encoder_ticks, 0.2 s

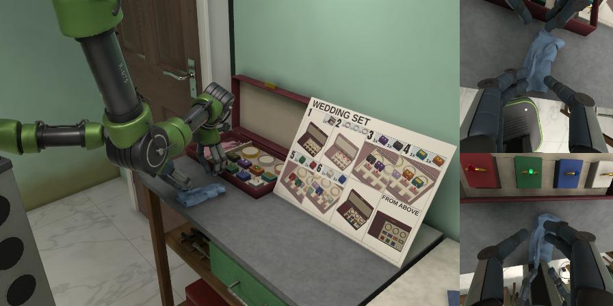R joints -3 6 87 29 -85 109, 501 -165 856, -9 -15 -98, -26 -95 17, 23, tips 0 -21 145, 12 20 146, -12 20 146. L joints -47 -9 93 43 -37 87, 391 -139 858, 51 -28 -82, -26 -95 17, 23, tips 0 21 146, 12 -20 147, -12 -20 147. Torso joints 734. Camera -424 -798 1514, 75 46 -47, 51 -86 -4
2011,2116,3042,2379,1078,3293,23,0,-21,145,12,20,146,-12,20,146,1516,1944,3112,2536,1630,3042,23,0,21,146,12,-20,147,-12,-20,147,734

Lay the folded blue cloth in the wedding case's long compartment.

2015,2115,3047,2379,1071,3292,23,0,-21,145,12,19,146,-12,20,146,1511,1946,3114,2528,1629,3052,24,0,21,146,12,-20,147,-12,-20,147,734
